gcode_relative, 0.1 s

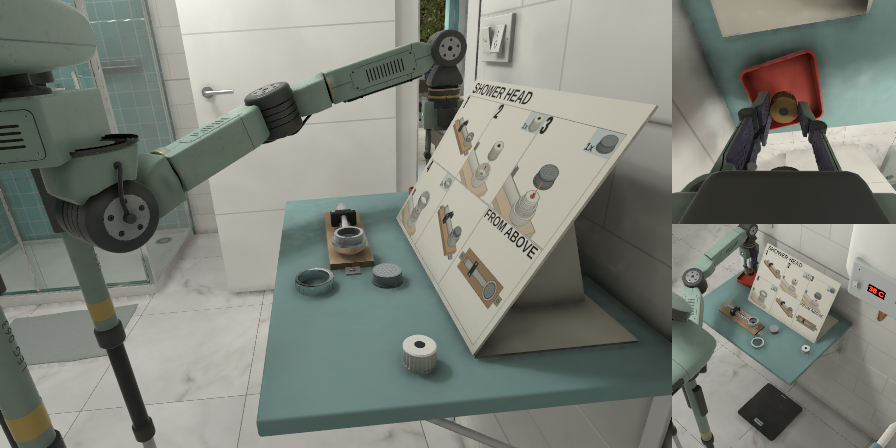R 844 199 74, 0 0 -100, -97 23 0, 35. Camera 483 -644 327, 13 92 -38, 98 -17 -6

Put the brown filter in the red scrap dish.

G91 G1 X0.0 Y0.0 Z0.0 A0.0 B0.0 C0.0 S0.3
